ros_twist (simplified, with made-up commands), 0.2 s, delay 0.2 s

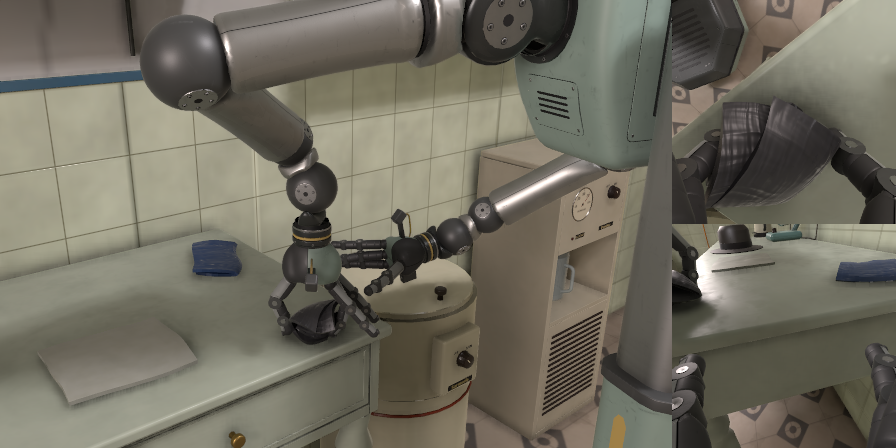R 455 234 856, -6 98 -17, 100 6 0, 126, tips 0 -75 145, 23 101 131, 0 74 147, -23 103 129. L 265 389 869, 0 1 -100, 41 91 1, 56, tips 0 40 145, 23 -99 133, 0 -34 146, -23 -100 132. Camera -634 701 1393, 87 -34 -34, -37 -93 0

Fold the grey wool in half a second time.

right_twist: {linear: {x: 0.000, y: 0.000, z: 0.000}, angular: {x: 0.00, y: 0.00, z: 0.00}}
right_gripper: {position: 0.126}
right_thumb: {thumb_x: 0.000, thumb_y: 0.000, thumb_z: 0.000}
right_index: {index_x: 0.000, index_y: 0.000, index_z: 0.000}
right_middle: {middle_x: 0.000, middle_y: 0.000, middle_z: 0.000}
right_ring: {ring_x: 0.000, ring_y: 0.000, ring_z: 0.000}
left_twist: {linear: {x: 0.000, y: 0.000, z: 0.000}, angular: {x: 0.00, y: 0.00, z: 0.00}}
left_gripper: {position: 0.058}
left_thumb: {thumb_x: 0.000, thumb_y: 0.012, thumb_z: 0.006}
left_index: {index_x: 0.000, index_y: -0.008, index_z: -0.004}
left_middle: {middle_x: 0.000, middle_y: -0.011, middle_z: 0.004}
left_ring: {ring_x: 0.000, ring_y: 0.000, ring_z: -0.005}
